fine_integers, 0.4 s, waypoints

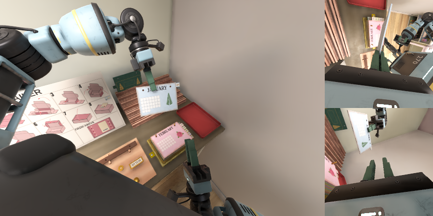R 380 6 175, 71 44 56, -49 -27 83, 22. L 504 191 264, -30 -45 -84, -63 -57 53, 3. Base. Head 22 47. Camera 200 30 515, 63 25 -73, 37 -93 0
37992,575,17519,5568,10273,18989,2202,50380,19092,26437,23740,-10023,-1427,274,0,0,0,3821,8200

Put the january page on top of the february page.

37904,563,17894,5556,9918,18989,2202,47352,12055,26129,20758,-10015,-3150,0,-13,-15,3,3800,8198
